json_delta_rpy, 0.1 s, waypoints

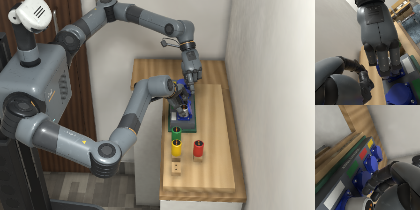R 561 162 114, 50 3 -87, -10 100 -2, 45, tips 17 16 124, 26 77 125, 6 77 125, -13 40 65. L 581 267 155, 13 -4 -99, -39 92 -9, 0, tips 35 -77 95, 30 -110 121, 6 -40 64, -13 -38 59. Base. Camera 647 -1120 1175, -11 77 -63, 99 15 1

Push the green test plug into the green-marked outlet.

{"right": {"position": {"x": -12.2, "y": -6.0, "z": 29.2}, "rotation": {"roll": 0.7, "pitch": -0.5, "yaw": 0.0}, "grip": 0.58, "thumb": {"thumb_x": 0.0, "thumb_y": -5.5, "thumb_z": 0.0}, "index": {"index_x": 0.9, "index_y": 6.1, "index_z": 0.1}, "middle": {"middle_x": 0.0, "middle_y": 5.9, "middle_z": 0.1}, "ring": {"ring_x": -0.1, "ring_y": 0.2, "ring_z": 1.3}}, "left": {"position": {"x": 0.6, "y": -0.3, "z": -0.3}, "rotation": {"roll": 0.0, "pitch": 0.2, "yaw": -0.4}, "thumb": {"thumb_x": 0.6, "thumb_y": 0.0, "thumb_z": 0.1}, "index": {"index_x": -0.1, "index_y": -0.5, "index_z": 0.2}, "middle": {"middle_x": 0.0, "middle_y": 0.1, "middle_z": 1.6}, "ring": {"ring_x": 0.5, "ring_y": 0.0, "ring_z": 0.6}}}
